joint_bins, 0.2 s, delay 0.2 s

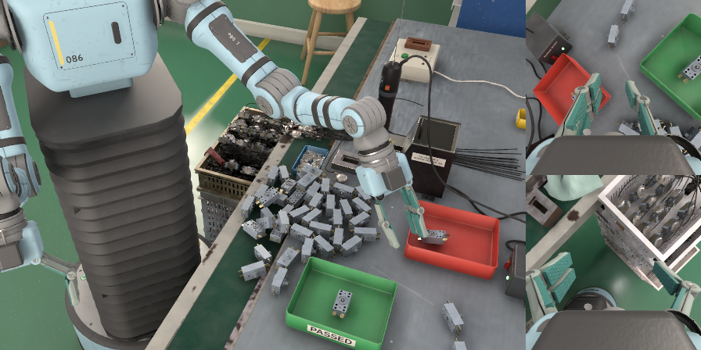R joints 34 0 101 0 -108 0, 520 -212 90, 46 0 -89, 0 -100 0, 120. L joints 51 25 59 14 -77 -17, 610 441 99, 53 18 -83, 1 -98 -21, 41. Torso joints 275. Camera 1126 -60 814, -70 29 -65, 39 92 0

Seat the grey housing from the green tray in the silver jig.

128 128 128 128 128 128 255 133 119 123 129 126 105 86 128
